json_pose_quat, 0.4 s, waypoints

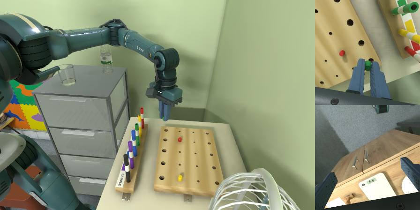R 306 -295 312, 0 0 -100, 0 100 0, 110. L 398 392 97, 1 0 -100, -92 40 -1, 11. Base. Camera 568 -106 483, -31 78 -54, 93 38 2
{"right": {"position": [0.306, -0.295, 0.312], "rotation": [0.000, 0.001, 1.000, 0.000], "gripper": 0.110}, "left": {"position": [0.398, 0.392, 0.097], "rotation": [0.004, -0.548, 0.836, -0.003], "gripper": 0.011}, "base": [0.000, 0.000, 0.000]}

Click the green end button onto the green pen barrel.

{"left": {"position": [0.342, 0.334, 0.138], "rotation": [0.001, -0.549, 0.836, -0.003], "gripper": 0.000}}
